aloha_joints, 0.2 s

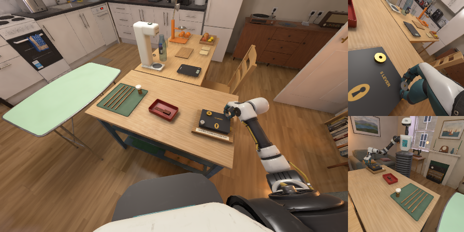R joints 8 41 102 37 -68 9, 488 -427 838, 0 0 -100, 100 0 0, 18, tips 14 29 124, 24 62 126, 5 62 125, -10 43 56, -22 42 51. Torso joints 331. Base. Head -9 50. Camera 90 -17 1424, 60 -9 -80, -15 -99 0
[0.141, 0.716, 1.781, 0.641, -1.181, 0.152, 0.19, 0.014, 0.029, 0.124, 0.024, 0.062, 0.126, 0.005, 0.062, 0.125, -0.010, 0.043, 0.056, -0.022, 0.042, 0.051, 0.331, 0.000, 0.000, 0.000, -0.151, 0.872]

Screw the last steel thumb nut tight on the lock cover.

[0.152, 0.616, 1.804, 0.388, -1.267, 0.406, 0.03, 0.019, 0.045, 0.119, 0.022, 0.050, 0.122, 0.005, 0.052, 0.121, -0.010, 0.043, 0.056, -0.022, 0.042, 0.051, 0.331, 0.000, 0.000, 0.000, -0.152, 0.872]
